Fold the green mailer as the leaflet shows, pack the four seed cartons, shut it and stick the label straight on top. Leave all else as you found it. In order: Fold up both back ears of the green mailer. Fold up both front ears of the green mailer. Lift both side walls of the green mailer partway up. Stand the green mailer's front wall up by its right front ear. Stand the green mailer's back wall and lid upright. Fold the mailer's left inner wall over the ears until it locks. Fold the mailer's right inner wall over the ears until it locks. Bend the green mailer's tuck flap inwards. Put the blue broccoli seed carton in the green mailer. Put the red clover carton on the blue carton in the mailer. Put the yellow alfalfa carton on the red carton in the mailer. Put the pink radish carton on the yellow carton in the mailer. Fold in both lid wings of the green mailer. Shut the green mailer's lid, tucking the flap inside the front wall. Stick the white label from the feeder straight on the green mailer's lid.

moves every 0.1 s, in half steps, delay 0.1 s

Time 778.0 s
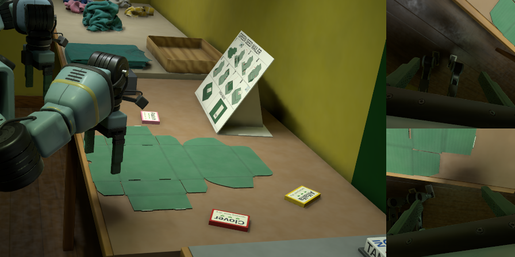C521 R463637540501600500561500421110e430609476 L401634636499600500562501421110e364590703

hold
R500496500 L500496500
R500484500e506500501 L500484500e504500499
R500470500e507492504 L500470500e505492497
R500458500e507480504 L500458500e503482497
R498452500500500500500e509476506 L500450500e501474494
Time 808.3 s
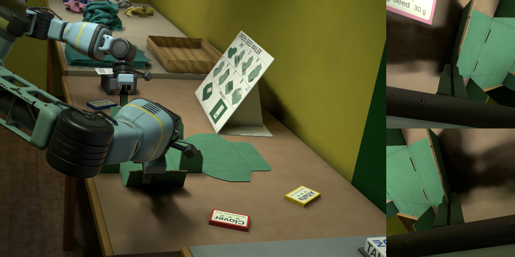C521 R489655563491591540521541411002e464593471 L462657664510591460522459412002e383598711

R502494490455496489500 L500494467544498513500
R503496486451496488500 L499496461548498514500e573482472
R506498485451496488500 L500498459548498514500
R506498485452496486500 L499498461546498513500
R504498484456496487500 L499498463542498512500
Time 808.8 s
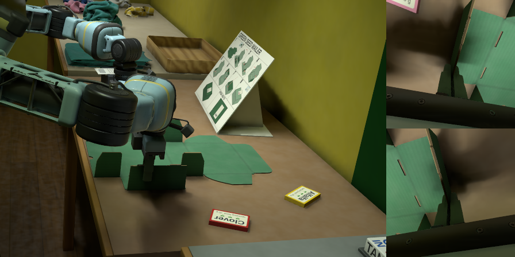C521 R490654560502600497525497403002e472586488 L462656654500600503526503404003e403595702

R504492484469496493500 L499490469529498509500
R503484486484498496500 L497484477513498505500
R501476494498498500500e499480494 L497476485500500500500
R498468501508500502500 L499468487492500498500
R495460511512500503500 L502460484488500497500
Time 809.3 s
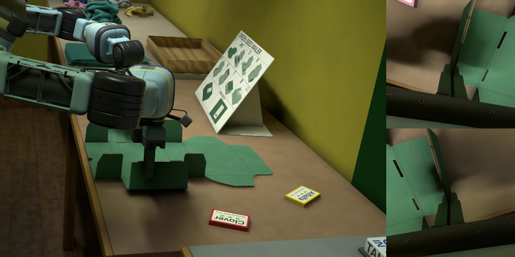C521 R490649558505599485527485405002e473582491 L462651648496599515528515405002e410592697

R494456523510500502500 L506456475490500498500
R488452542504500501500 L510454457496500499500
R484454556498500500500 L516454444500502500500e541474467
R484464560 L516464440
R486478550 L514478452500502500500
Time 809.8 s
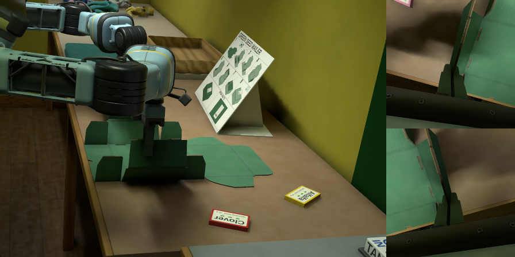C521 R488637568505599486527485405002e475577499 L465639638497599513528513405002e417587691

R495498511 L502498490
R507514469504500501520e495502470 L491514531496502499520
R514526452510500502500 L484524550490502498500
R513522454515500506529 L486524548484500496535
R509500463521500507500 L489500538479500495500
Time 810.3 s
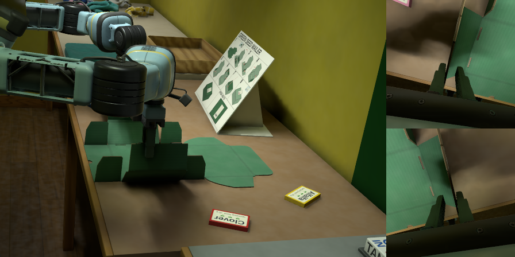C521 R489640562503600492527492404037e473579491 L463642644498600508528508404034e411589697

R508470475523500506500 L492472527477500492500
R502444490508500502500 L496442509493500496500
R499430504492500498500 L501430494508500502500
R500452508490500498500 L504450493509500504500
R499484504
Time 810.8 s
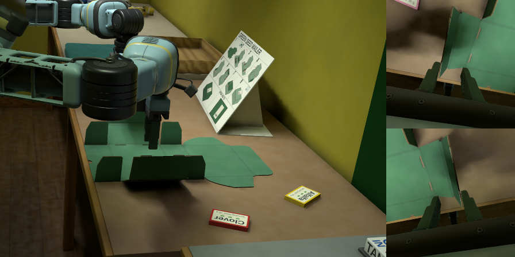C521 R490628560502600498528498404040e471576485 L462630646501600502527502404040e407586700

hold
hold
R481502512502486500504e501494504 L512500476498500500508
R459504525504468501514 L524502450498500500524
R443508534503452503500 L535504422498500500500e555498451
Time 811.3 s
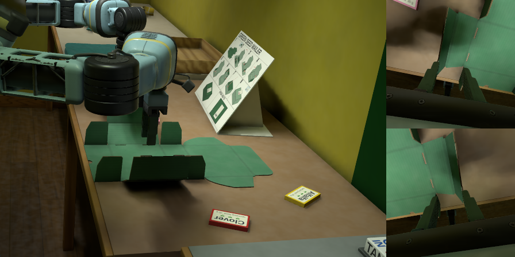C521 R485628563502600498538498408054e472574487 L464630641500600502528502404057e412585696

R436514534503440503519 L543510406496500499525e565500435
R443524525503434503500 L546530404e562512431
R453532515502432500523 L541556413497500497522
R463534510500430500500 L531584429
R468534507500430500514e502512507 L526600444498500500510
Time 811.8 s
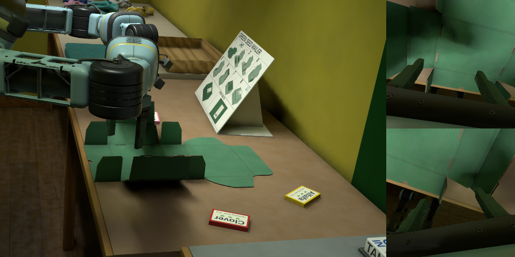C521 R471635569501600500584499446091e473578492 L475641618501600500528499404100e427590679

R477534503500432498500 L518598461500500500500
R487530501500430498506 L511584472
R496530501500430498500 L506564483
R500532502501432496503 L504546491
R501536502501444496500e500512502 L503532497
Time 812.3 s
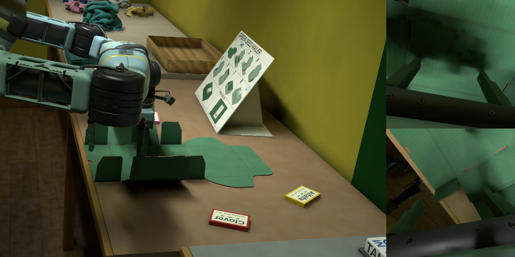C521 R468644569503600501600497508110e473582492 L478661611500600500528500404107e429601671

R504540501500458498500e500514502 L500522498
R508538502500478498500e500518502 L500518500
R508532502e501512506 L500518500
R511516505e501504504 L500518502
R521500507500500500500 L500522502
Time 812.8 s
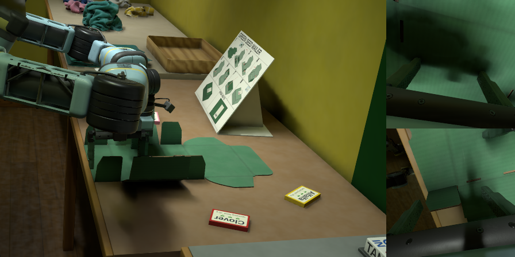C521 R470652570504600501596496527110e473585493 L478665610501600500528500404107e429602670

R527484508 L500524502
R529474507
R535470510501500496500
R542470514502500490500
R548470516504502482500
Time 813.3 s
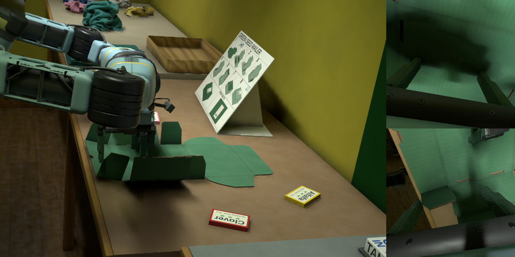C521 R477646572506600502596494528110e474582495 L478665611501600501528500404106e429602670

R552474515508502477500
R554480517508500475500
R554486517508500475500
R554498517506500477500
R552506517504502482500e502496509
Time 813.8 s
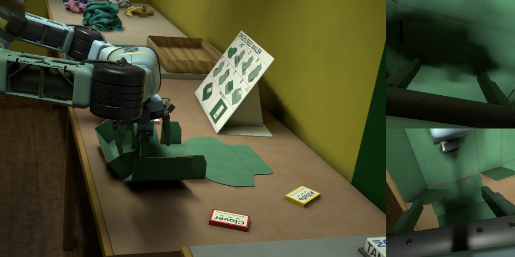C521 R489639576524597507593475527110e474579496 L478665611501600501528500404106e429602670

R546516515503502488500
R542520514
R533520510
R521516507
R511512505
